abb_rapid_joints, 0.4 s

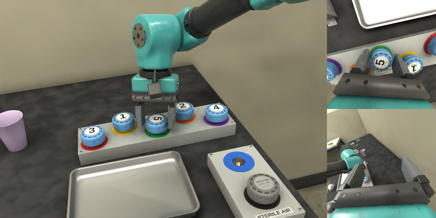R joints 0 7 142 7 -52 161, 522 -341 307, 99 -5 -15, -6 -99 -8, 94. L joints -31 71 63 -33 68 -44, 720 -103 59, 2 26 -97, 100 -7 1, 59. Camera 624 459 442, 12 -84 -53, -99 -10 -6
T_ROB_R: MoveAbsJ [0.3,6.8,141.8,6.9,-51.7,160.8], vmax, fine, tool0;
T_ROB_R: g_MoveTo 94.0;
T_ROB_L: MoveAbsJ [-31.0,71.5,63.0,-32.8,67.8,-44.2], vmax, fine, tool0;
T_ROB_L: g_MoveTo 58.6;

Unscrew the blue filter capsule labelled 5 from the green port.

T_ROB_R: MoveAbsJ [0.2,6.7,141.8,7.0,-51.7,160.7], vmax, fine, tool0;
T_ROB_L: MoveAbsJ [-30.5,65.2,78.1,-42.8,48.4,-86.5], vmax, fine, tool0;
